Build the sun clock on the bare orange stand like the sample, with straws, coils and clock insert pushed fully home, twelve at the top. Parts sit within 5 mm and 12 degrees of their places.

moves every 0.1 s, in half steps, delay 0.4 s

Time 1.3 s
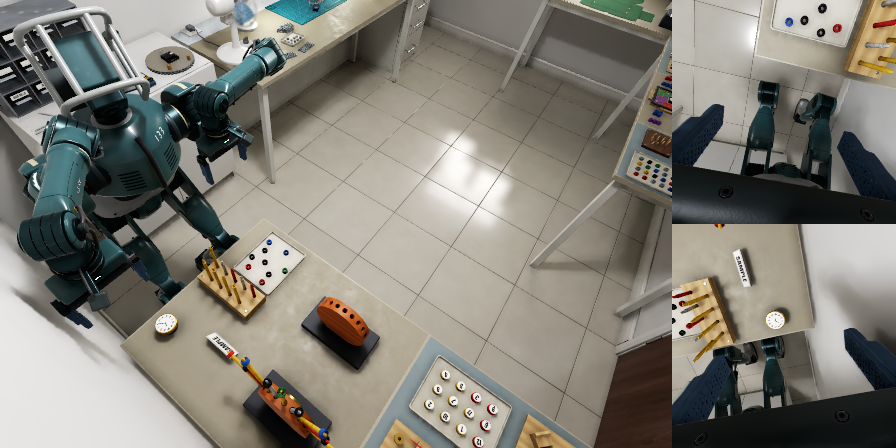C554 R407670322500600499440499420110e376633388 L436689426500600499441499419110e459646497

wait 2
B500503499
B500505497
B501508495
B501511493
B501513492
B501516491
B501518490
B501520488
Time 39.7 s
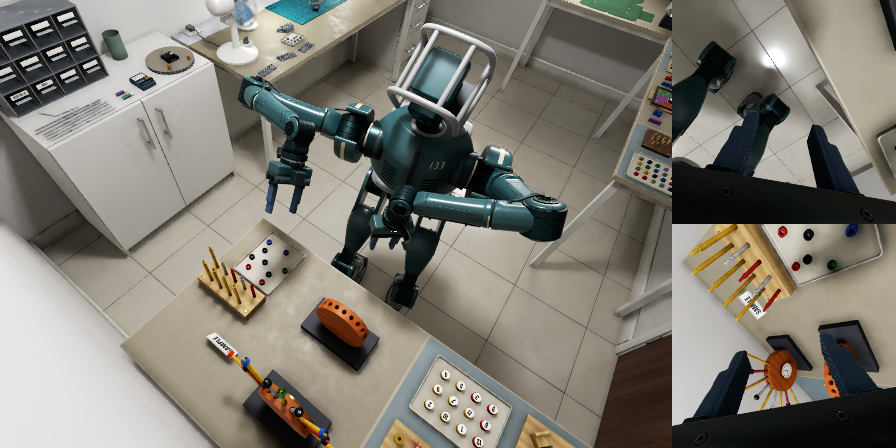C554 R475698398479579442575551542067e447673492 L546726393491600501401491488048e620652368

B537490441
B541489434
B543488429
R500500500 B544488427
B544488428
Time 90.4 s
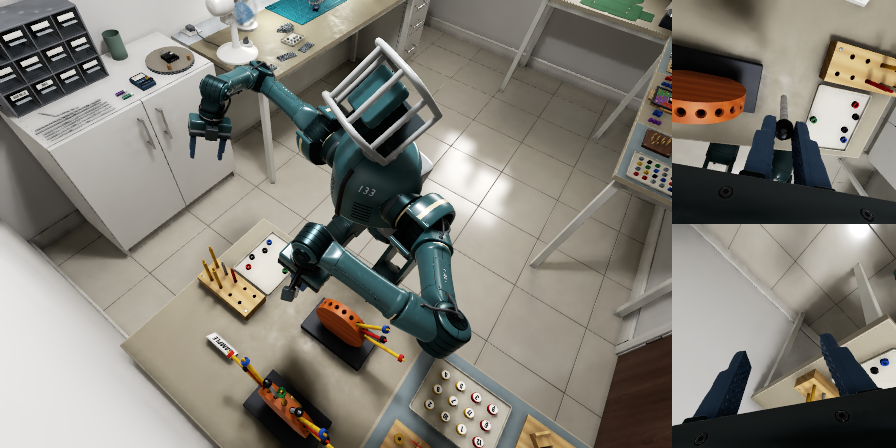C554 R413703451473594479590532528067e445683529 L497699345484598510420481557017e571671311

L587480458507500506500
L576488464505502507500
L549508477
L521524492503500501500
L504522499
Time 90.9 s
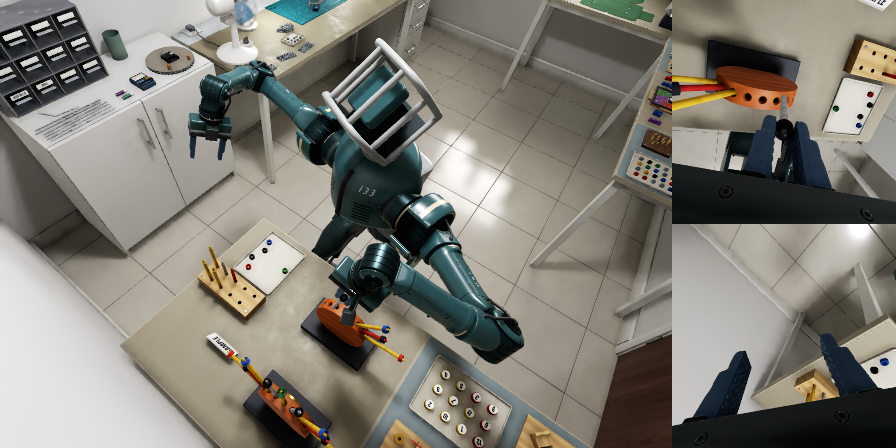C554 R413703451473594479590532528067e445683529 L522691333477596516422472555017e597680313

hold
hold
hold
L499508503
L498516505
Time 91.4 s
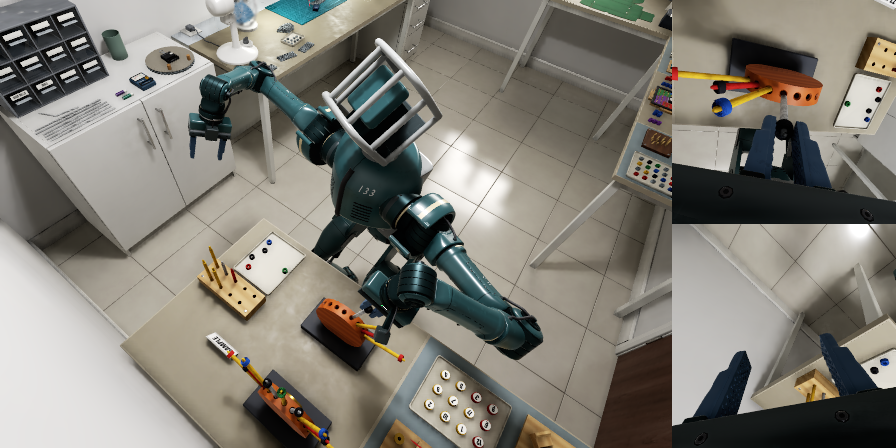C554 R413703451473594479590532528067e445683529 L529694330475595518422469555017e605684316

L498520505
L496518506
L495520504
L493524505
L493526505
L493526505
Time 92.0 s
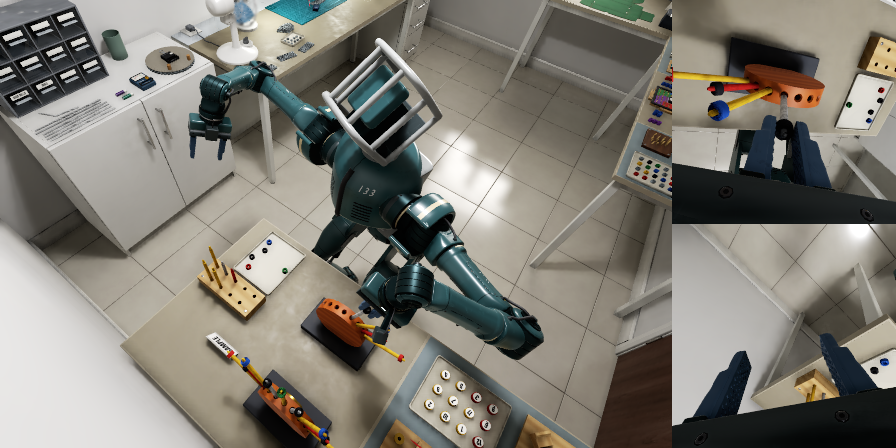C554 R413703451473594479590532528067e445683529 L528697331475595518422469555017e606685317

L493524505
L495518504
L497512503
L498508501
L498506501
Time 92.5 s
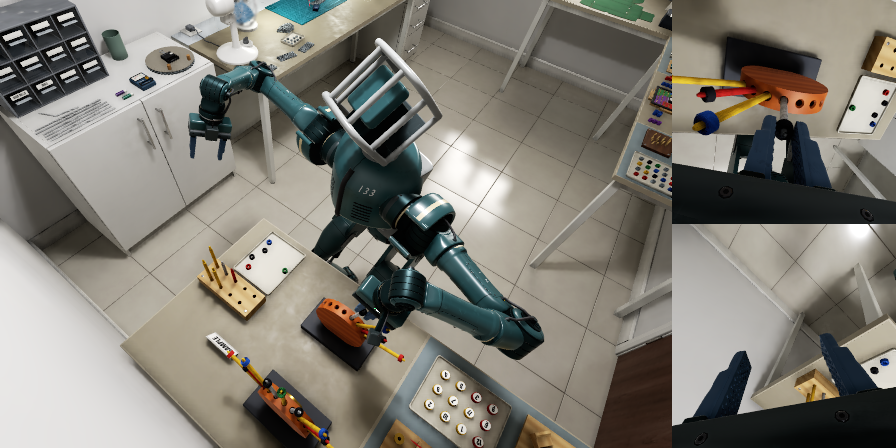C554 R413703451473594479590532528067e445683529 L526704333475595518422469555017e607686317

hold
hold
L498504501500500500513
hold
L500500500
L502494499
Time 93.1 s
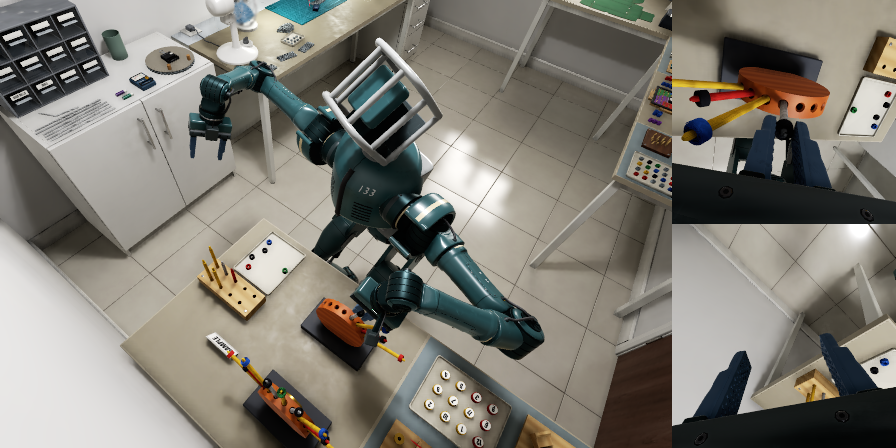C554 R413703451473594479590532528067e445683529 L526706333475595518422469555017e607687317

L506484498
L507470495
L507444497499496498500e490480495
L503428501499490498500
L484428521500480496500
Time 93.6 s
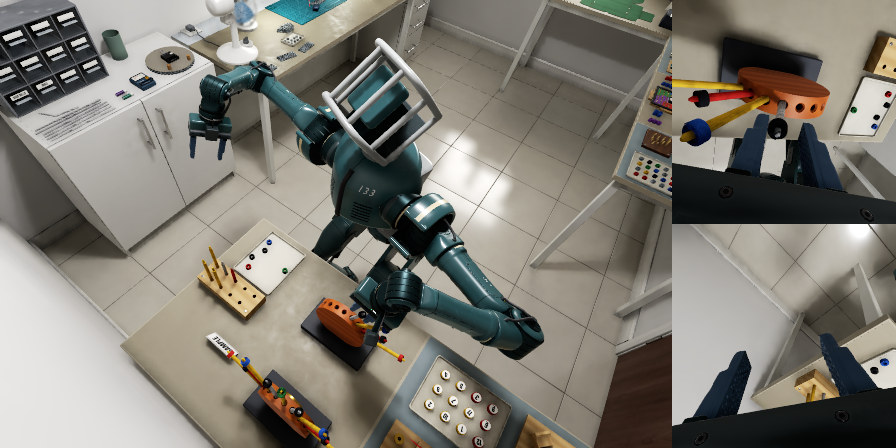C554 R413703451473594479590532528067e445683529 L526705333475595518422469555030e607687317

L464444540501470491497
L452456548500464489500
L451470551501464491500
L449490552502464493500e439454498
L447508552502464493500e443456502
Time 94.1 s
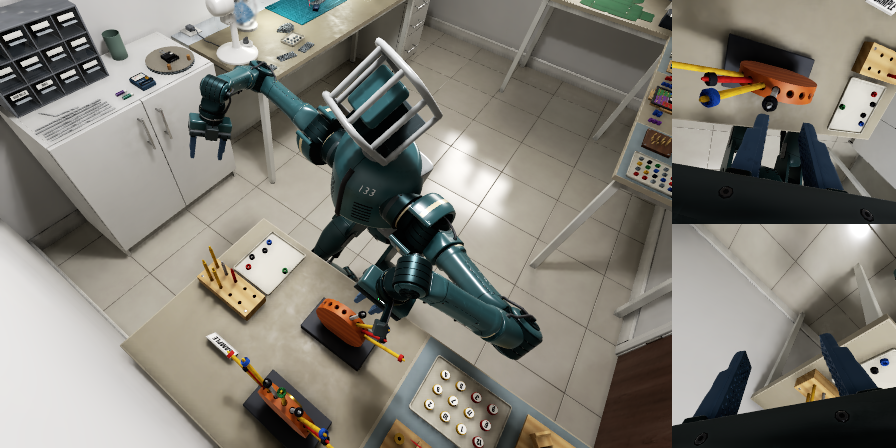C554 R413703451473594479590532528067e445683529 L525690335475596515416471546030e597678314

L448524554500464494500
L448536554502464493500
L446548555502464493500
L446556555501464491500
L446564555501462491500
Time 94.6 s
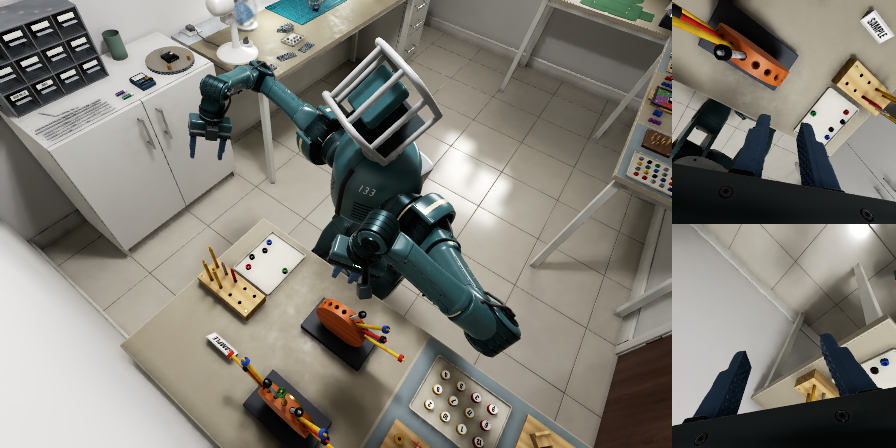C554 R413703451473594479590532528067e445683529 L509687350480598508403479512027e580666313

L448566554502464493500e424482519
L448570554502464493500e421484522
L450568553502464493500
L450572553502462493500
L453572550500464494500
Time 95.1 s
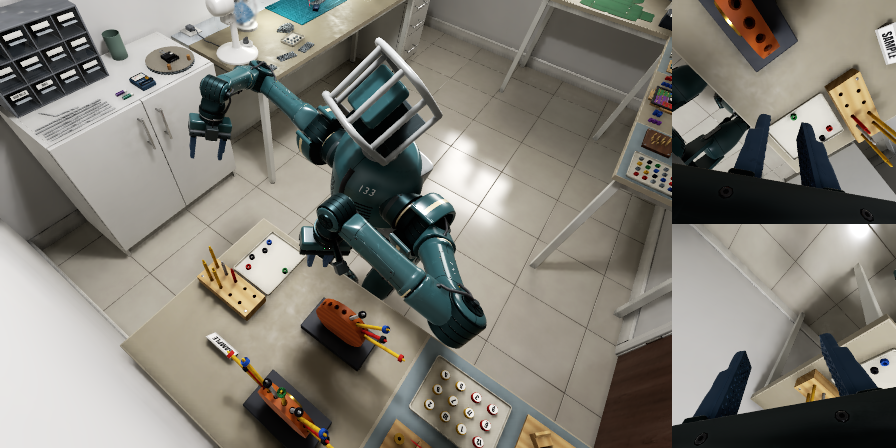C554 R413703451473594479590532528067e445683529 L496701364486599503402487482027e559660316

L457574549502464493500
L460576545502464493500
L464578541502464493500
L468580540502466493500e435522538
L475578531500472494500
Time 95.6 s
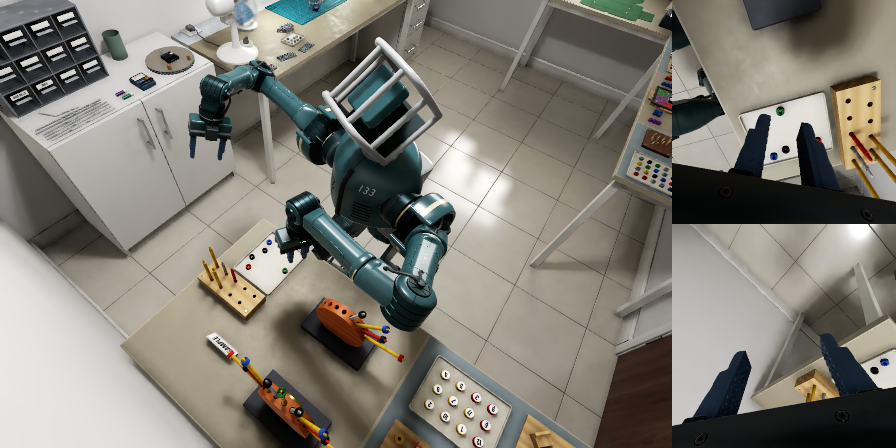C554 R413703451473594479590532528067e445683529 L483720378493600500413494451027e537660324

L483574522500482496500
L491564510
L497548503501498502500
L500526500
hold
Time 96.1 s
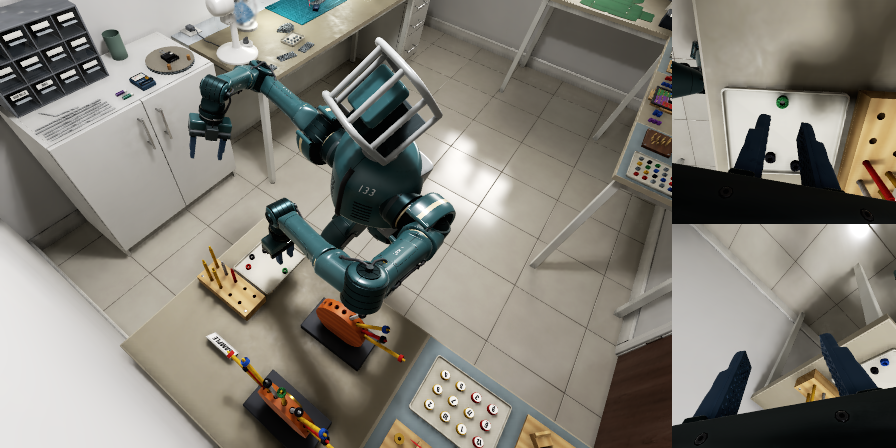C554 R413703451473594479590532528067e445683529 L475741388500600500430500428027e520667332

L500500500500500500500
L500498500
L500500500
L499514498500494500500
L499528496500490500500
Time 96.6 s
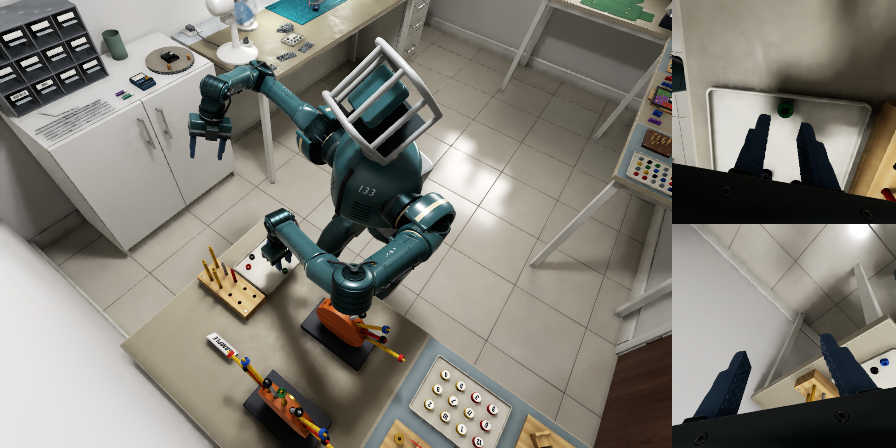C554 R413703451473594479590532528067e445683529 L474750389500600500432500427027e519671332

L499534498500490500500
L500532500500492500500
L500526500
L500518500500498500497
L500510500500500500497
L500506500
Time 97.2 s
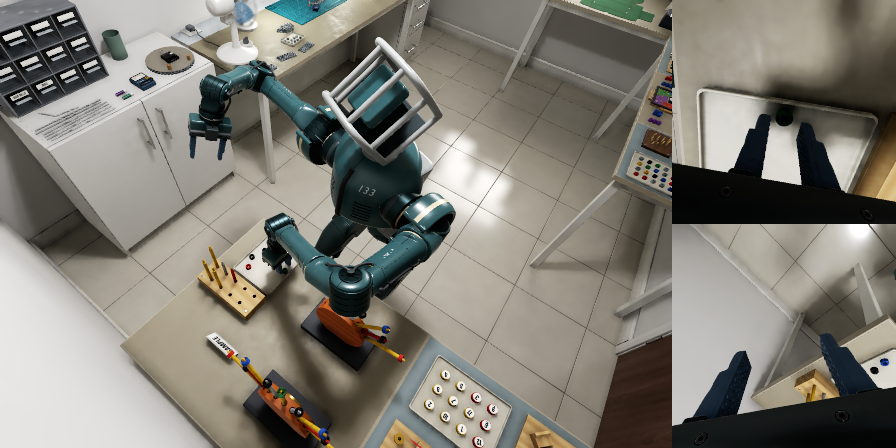C554 R413703451473594479590532528067e445683529 L474757388500600500437500422027e517674332

hold
hold
L500500500500500500489
hold
hold
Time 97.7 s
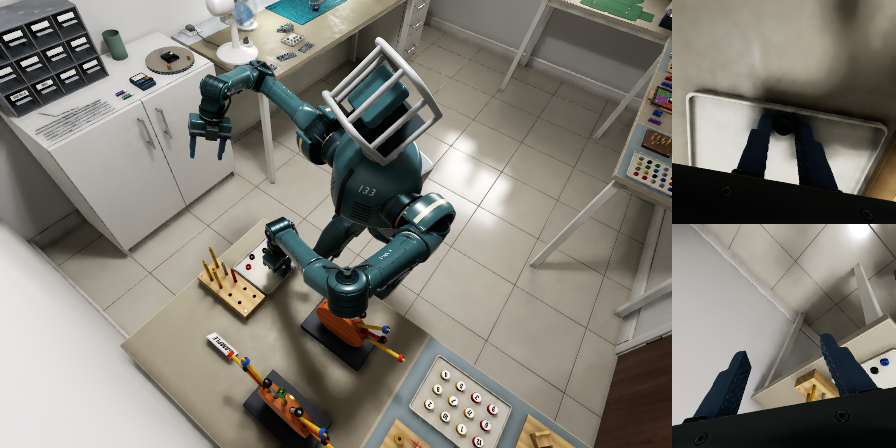C554 R413703451473594479590532528067e445683529 L474759388500600500437500422024e517676332

hold
L500500500500500500494
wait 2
L500474500
L497446499500502500500
L482424492500506500500
L464420484500512500500
L445428478500518500500
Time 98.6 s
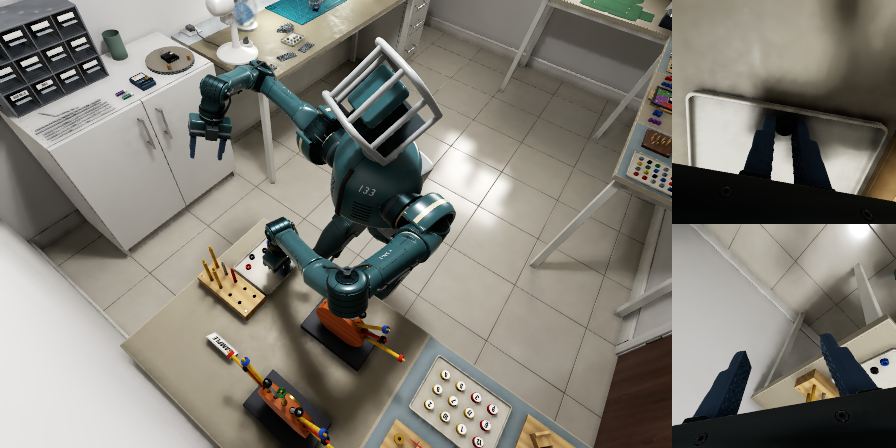C554 R413703451473594479590532528067e445683529 L474759388500600500437500422017e517675332

L432438473500522500500
L427442470500526500500
L425442471500526500500e480492527
L425442471500526500500e477488535
L425442471500526500500
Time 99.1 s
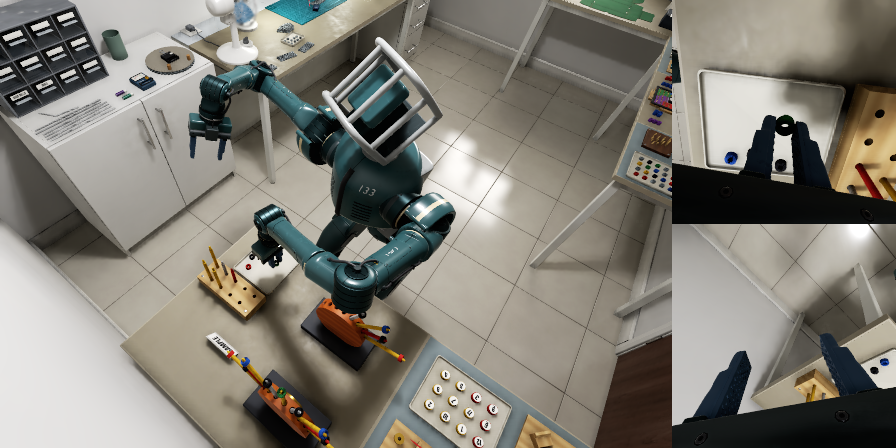C554 R413703451473594479590532528067e445683529 L465739384500600500430500429017e518669333

L424442469500526500500
L427444470501524502500
L432450473499522503500
L441458475499520503500
L458482484498514501500
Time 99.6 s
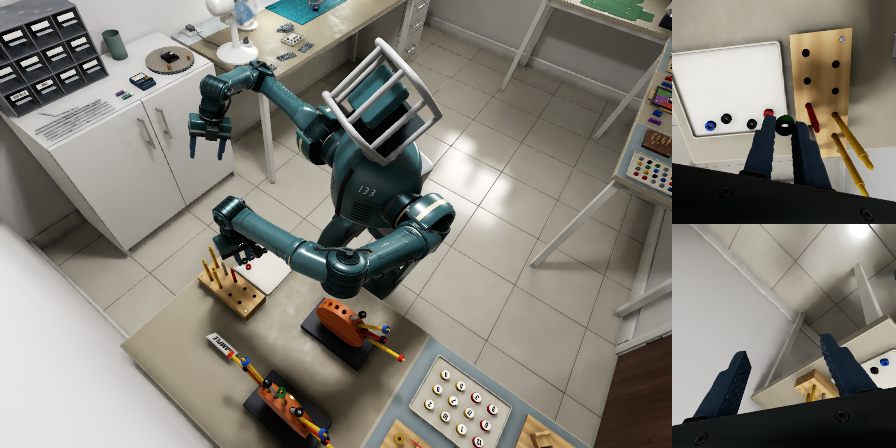C554 R413703451473594479590532528067e445683529 L445724376501600500415501447017e511667343

L474502488500508500500
L487508494500504500500
hold
hold
L502514499
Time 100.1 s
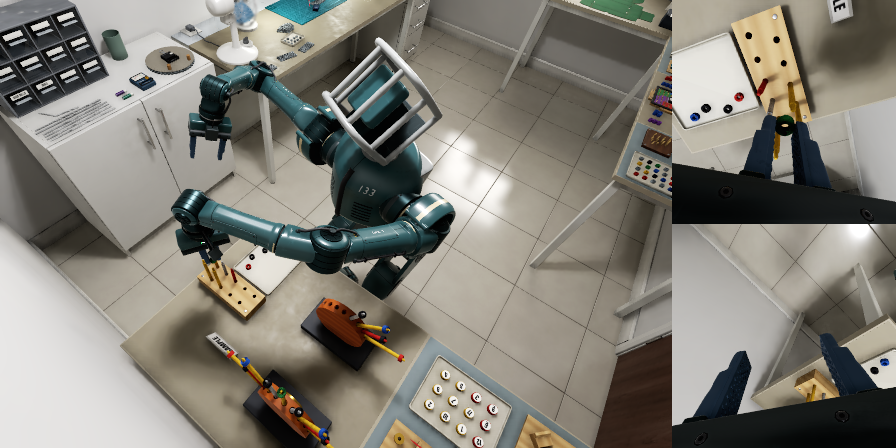C554 R413703451473594479590532528067e445683529 L430715370501600500407501463017e503669355

L501528497
L501532497
L502526499
L500520500
L500518500
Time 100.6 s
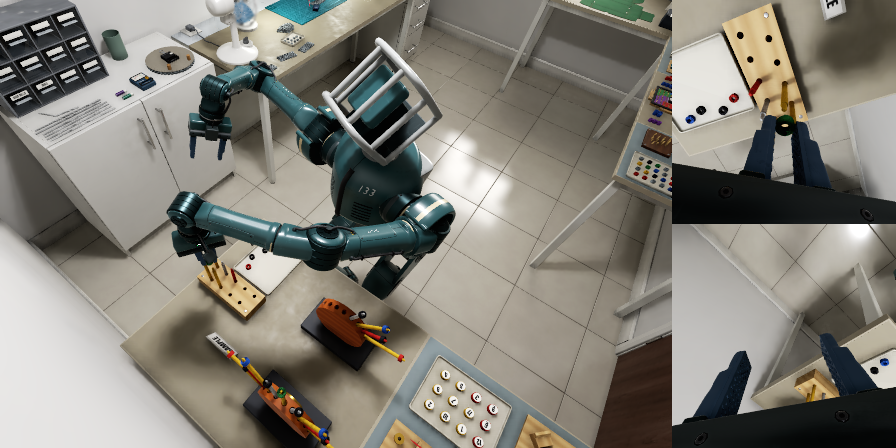C554 R413703451473594479590532528067e445683529 L430717369500600500407500464017e503670354

L500522500
L500524500
L500524500
L500518500
L500512500
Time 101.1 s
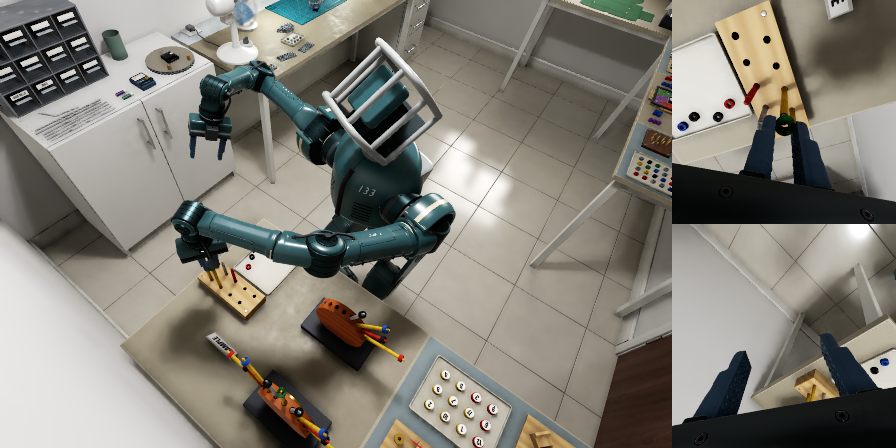C554 R413703451473594479590532528067e445683529 L430723369500600500407500464017e503673353

hold
hold
L500482500
L500452500
L502420499
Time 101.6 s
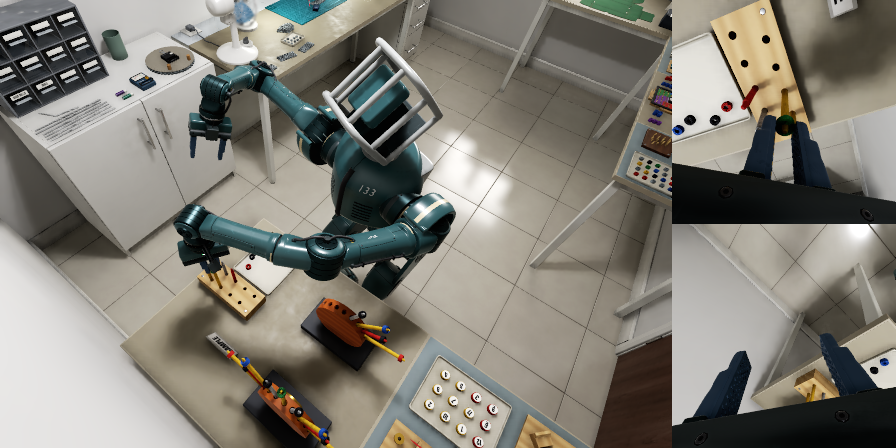C554 R413703451473594479590532528067e445683529 L430726369500600500407500464017e503674352

L510406498500504500500
L536418488500512500500
L566440477500522500500
L586456467500528500500
L592464467500530500500
L595468468500530500500e578474425
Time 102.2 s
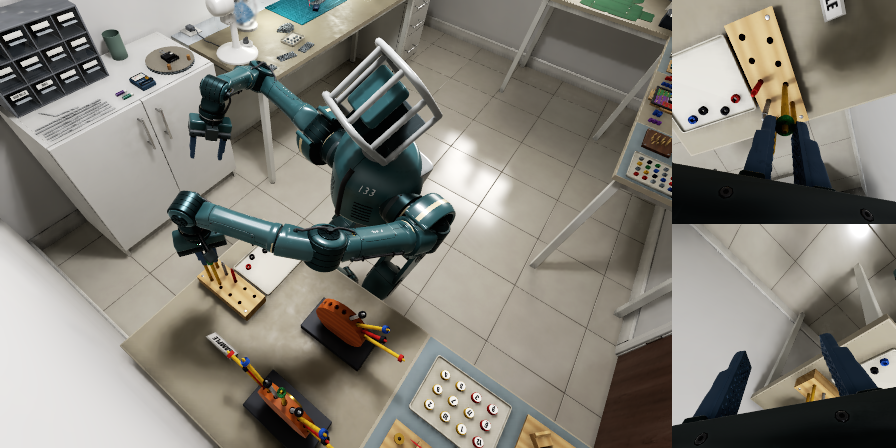C554 R413703451473594479590532528067e445683529 L431709369500600500406500466017e506665353

L595470468501530497500e578478436
L597470467501530497500
L594470466499530498500
L594470466499530498500
L595470468501532497500e587484465
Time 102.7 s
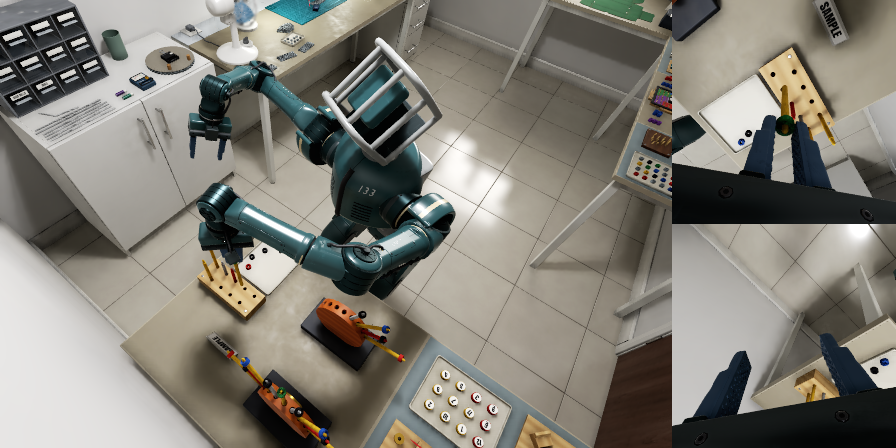C554 R413703451473594479590532528067e445683529 L454698361499600500400499491017e526657333

L593470469502530499500e592480471
L595470468500530500500e597480478
L594470466499530498500e590488483
L594470466501530497500e592490488
L593470469501530497500e592492495
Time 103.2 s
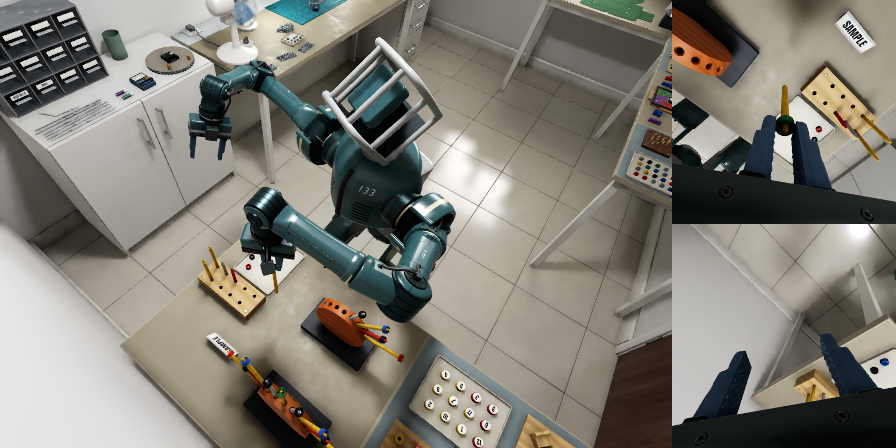C554 R413703451473594479590532528067e445683529 L482689352499600500402499521017e548654322

L591470469499530498500e590496500
L581476471500528500500e582500503
L570484475500524500500e569508501
L547504484499516498500e544516496
L522524491e521518494
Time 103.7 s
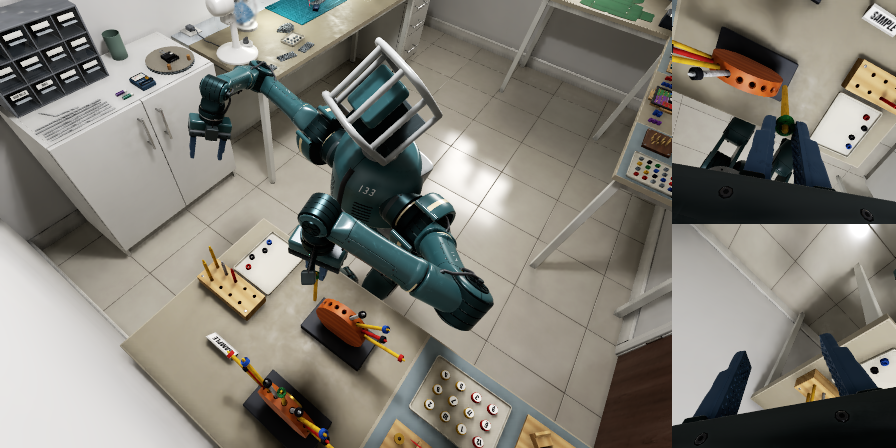C554 R413703451473594479590532528067e445683529 L504681344500600500411500545017e573652319

L505520496
L502508499500500500500
hold
hold
L501508502
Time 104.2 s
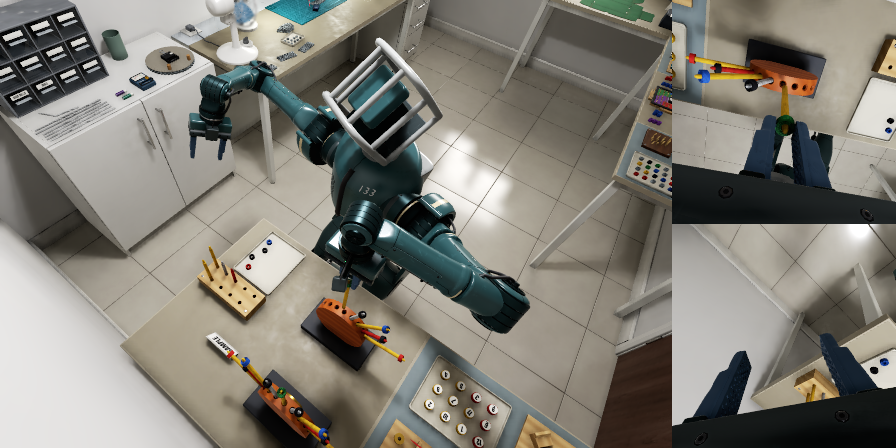C554 R413703451473594479590532528067e445683529 L517682340500600500418501558017e584655319

L501516502
L503520501
L500520500
L500522500
L500524500
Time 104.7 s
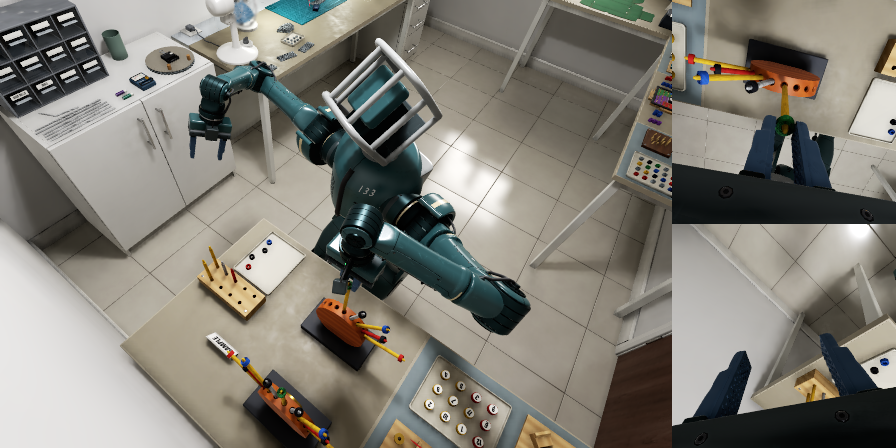C554 R413703451473594479590532528067e445683529 L518683340500600500418500558017e585656318

L500526500
L500528500
L498526501
L500520500
L500512500
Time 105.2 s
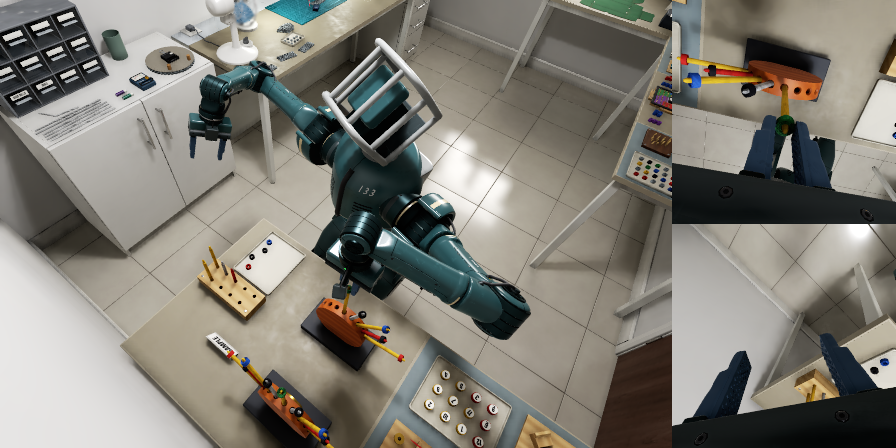C554 R413703451473594479590532528067e445683529 L518689340500600500418500558017e586659317

L500508500
hold
hold
R511512485504484500488 L499506498502500499513
R525522471506468500477 L499504498
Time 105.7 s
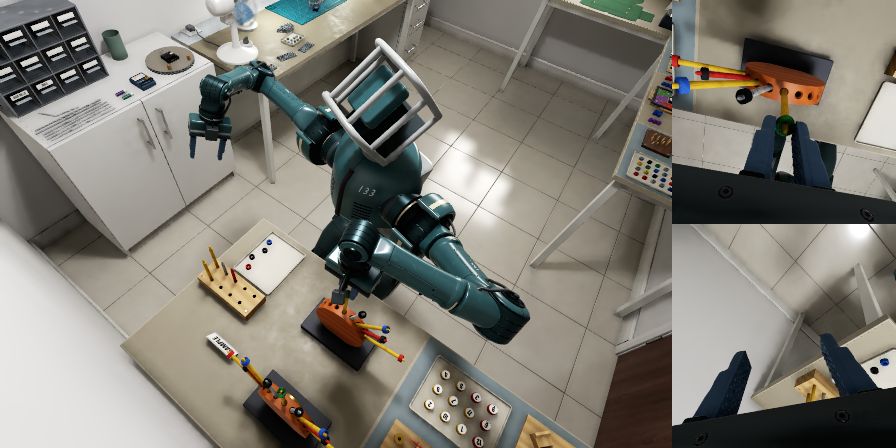C554 R413703451473594479590532528067e445683529 L518694340500600499418500558017e586661316

R533526462508462499500 L500502500
R533526464509464501479 L500494500
R534526466509462501500e491478486 L500482500e502488506
R532526466508462499492e492474484 L499468498
R532526466508462499500 L500440494497502503500
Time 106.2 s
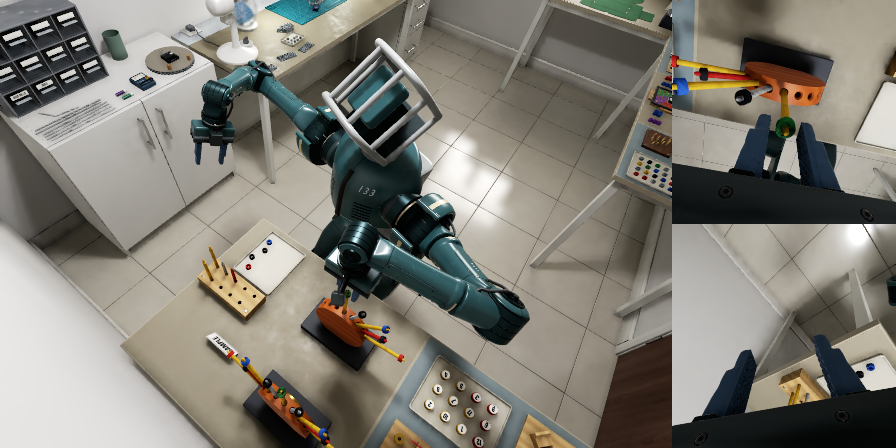C554 R417707446477595478584531545048e444682528 L518694340500600500418500558030e586661316

R531528464508462499500 L498426479494506507500
R531526464508462499500 L503458452489514511500
R532524466506464500496 L513508427484520515500
R533526464508462499500 L524548416483520517500e565562490
R532526466509462501500 L530566422483518517500
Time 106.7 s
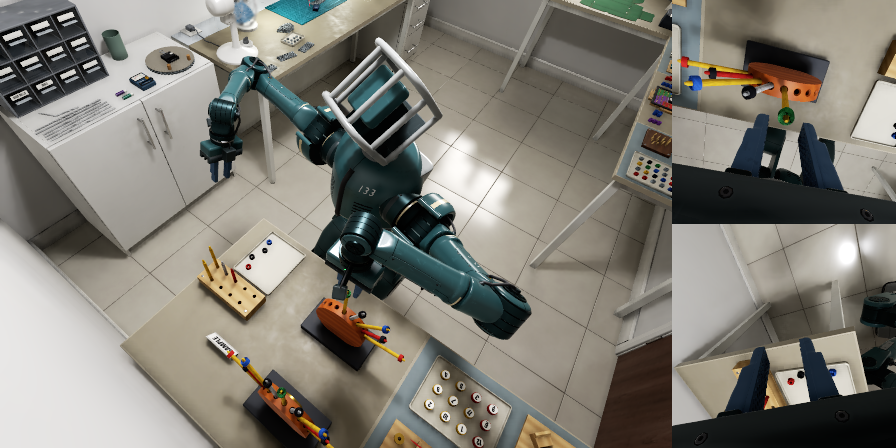C554 R426714437485597479562526574031e440675522 L518683338498600498419499559030e586657318

R530526467509462501500 L530570427484516515500
R532526466506462500500 L528566427484516515500
R532526466508464499500 L524552433486516514500
R531526469508464499500e484476448 L518538446487512511500
R530526467508462499500 L509520467492508507500
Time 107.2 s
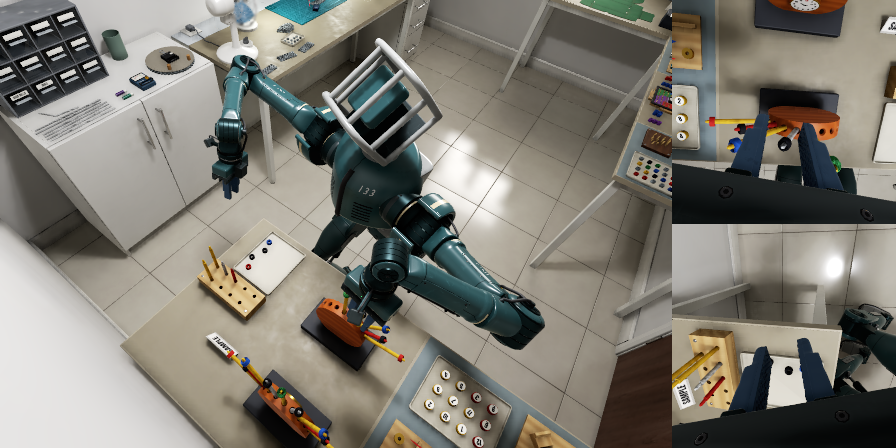C554 R435721428491598483533519593027e436670513 L524693318482597485431499572030e601673317

R530526467508462499500
R530526467508462499500 L500500500
R530526467508464499500
R530526467509464501500
R530526467507462502500
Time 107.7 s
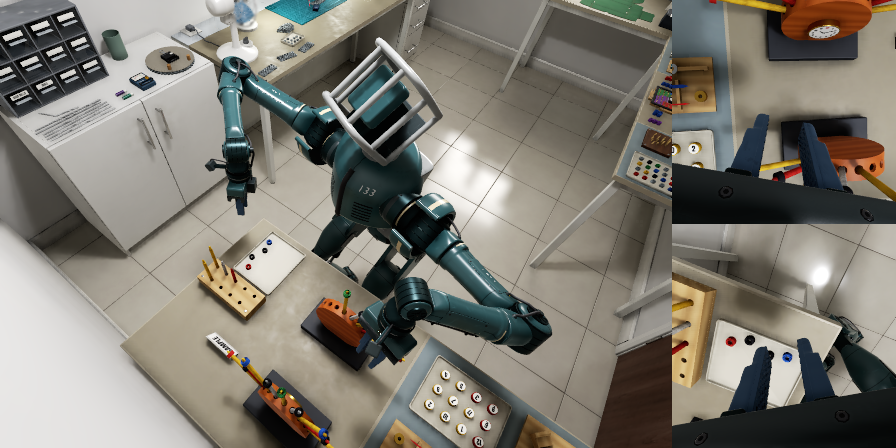C554 R445729418497599489496511599027e431664499 L528702306473594479438500579030e611684319

R530528467506462500500e494494434
R530532467508464499500
R527544470508466499500
R522554474506470500500
R512554487
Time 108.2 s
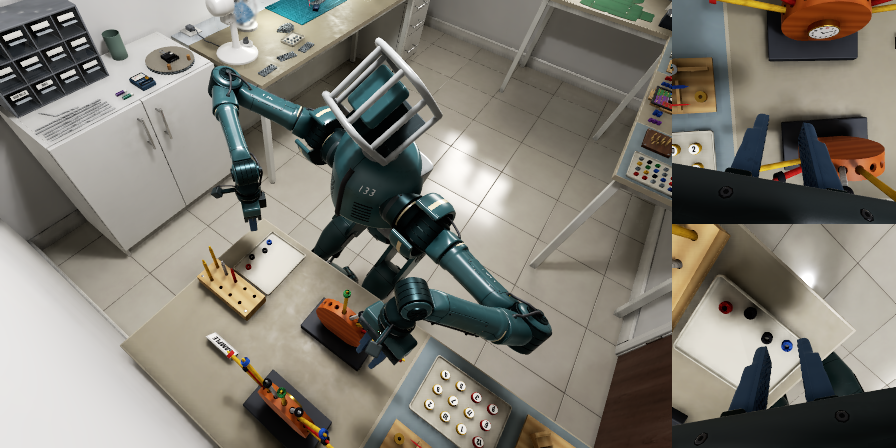C554 R452735410499600495465504594027e428663482 L528702306473594479438500578030e611684319

R504546494500494500500
R500528500
hold
R500500500
hold
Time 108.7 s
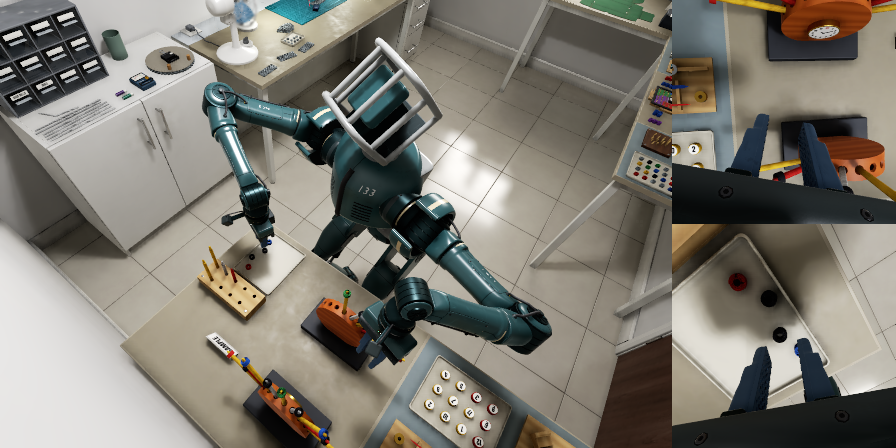C554 R457749405500600500446500584027e426667469 L528702306473594479438500578030e611684319

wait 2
R504514499
R507530497
R507536497e498512479
R503532497e500508483
R502526499
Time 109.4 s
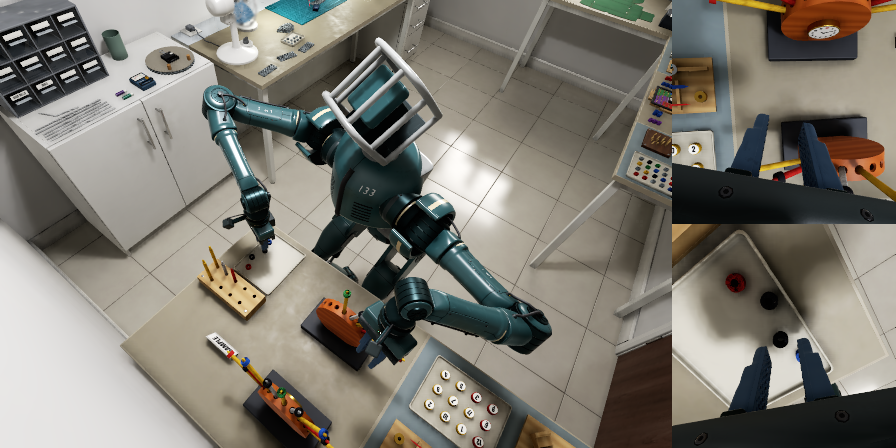C554 R457750405500600500446500584027e426668469 L528702306473594479438500578030e611684319

R500520500
R500510500
R500506500
hold
hold
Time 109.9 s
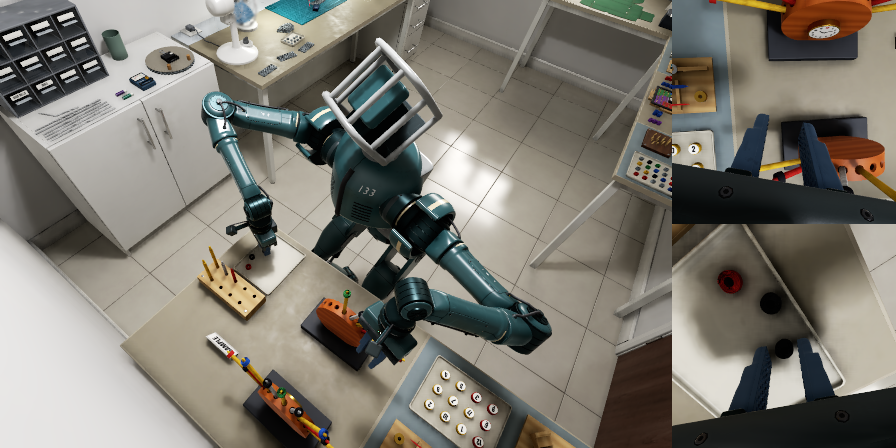C554 R458758405500600500446500584027e426671465 L528702306473594479438500578030e611684319

R500500500500500500486
hold
hold
hold
hold
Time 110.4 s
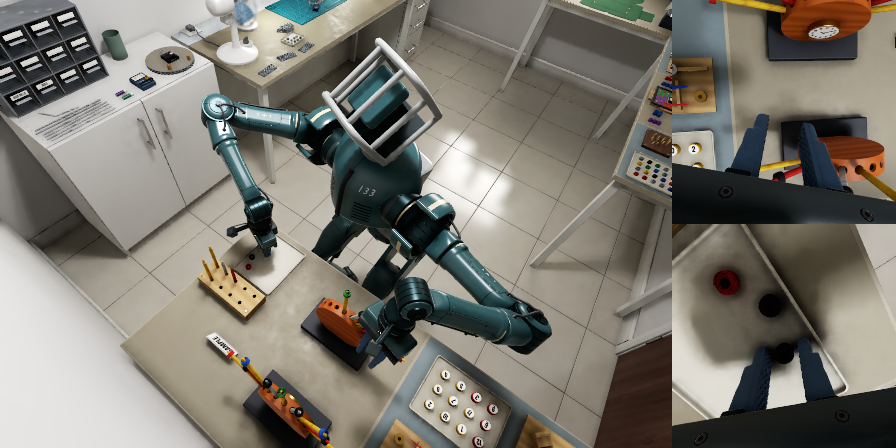C554 R458759405500600500446500584023e425672465 L528702306473594479438500578030e611684319

R500500500500500500494
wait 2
R500470500
R497438497500502500500
R482420481500512500500
R465420464502522499500
R450424448502530499500e513468484
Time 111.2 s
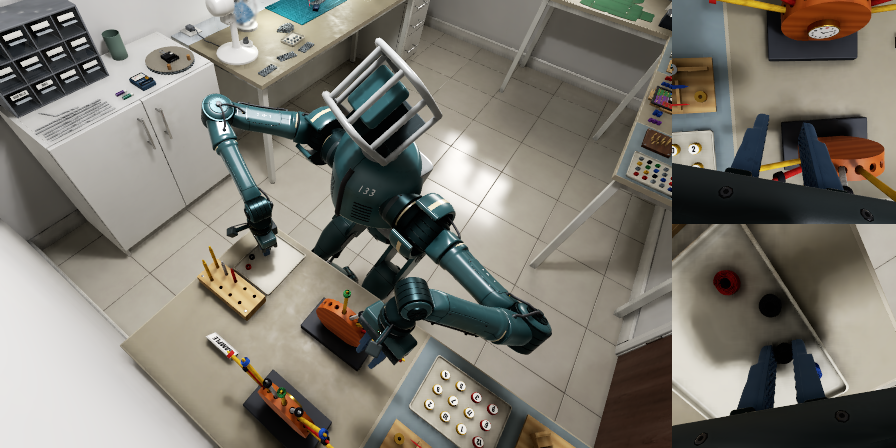C554 R458755405500600500447500584017e426671465 L528702306473594479438500578030e611684319

R443432440500534500500e513472473
R438436434498536501500e513478467
R436440434498538501500
R443446440500534500500
R450454448500530500500
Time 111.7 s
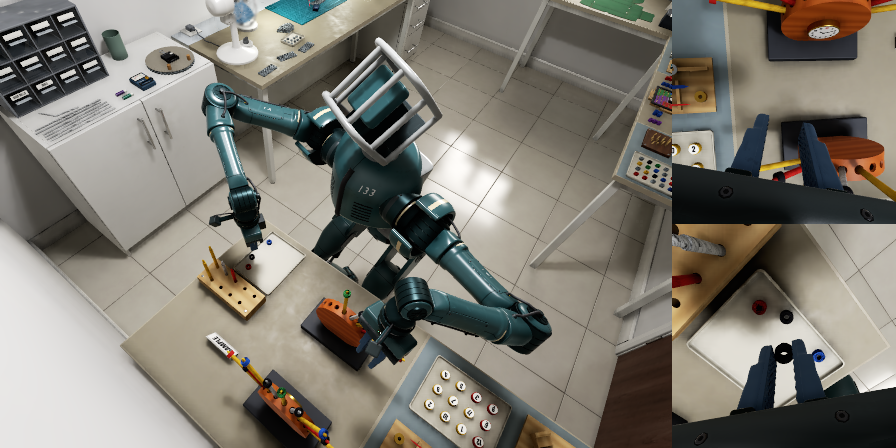C554 R447735393500600500468500595017e429662465 L528702306473594479438500578030e611684319

R464478462499522503500
R475500475499514503500
R488508490
R495504498500502500500
hold
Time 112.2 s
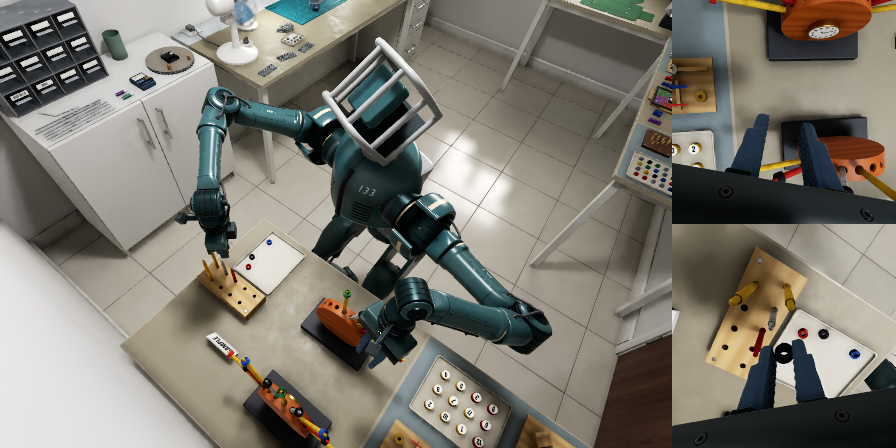C554 R435724380500600500493500600017e432660455 L528702306473594479438500578030e611684319

hold
R500514500
R501526502
R501530502
R500524500
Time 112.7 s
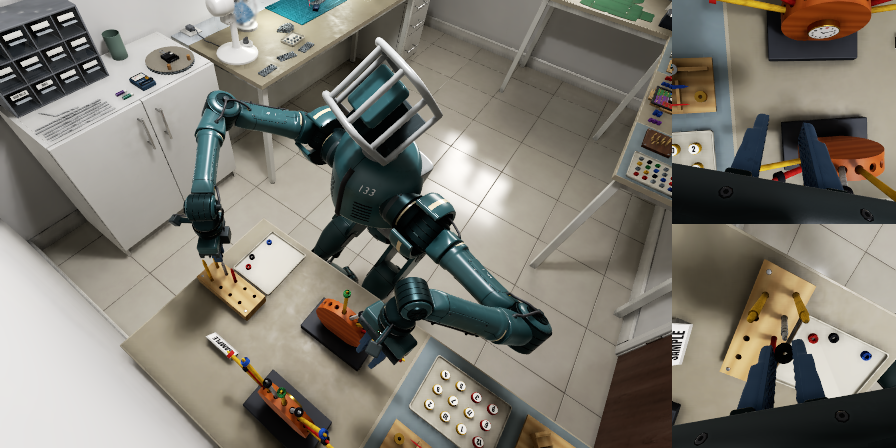C554 R433725378500600500496500600017e432661453 L528702306473594479438500578030e611684319

R502522499
R502520499
R500520500
R500524500e500504496
R500524500
